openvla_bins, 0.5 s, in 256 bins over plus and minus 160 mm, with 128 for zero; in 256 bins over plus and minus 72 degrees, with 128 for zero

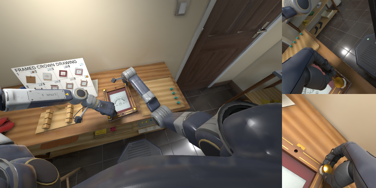R -127 -90 787, -1 53 85, -40 -78 48, 15, tips 11 30 123, 24 59 125, 5 61 124, -10 43 56, -22 42 51. L -193 142 613, 1 53 85, -100 -8 6, 0, tips 12 -47 120, 23 -46 124, 6 -53 127, -10 -42 57, -22 -41 52. Base. Head -13 57. Camera 1469, 0 -54 -84

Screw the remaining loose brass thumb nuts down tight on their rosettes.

128 128 128 128 128 128 1 129 128 129 128 128 128 128 128 128 128 128 128 128 128 128 129 127 128 127 75 42 92 128 145 130 128 112 128 129 112 129 128 128 133 128 129 133 128 128 128 128 128
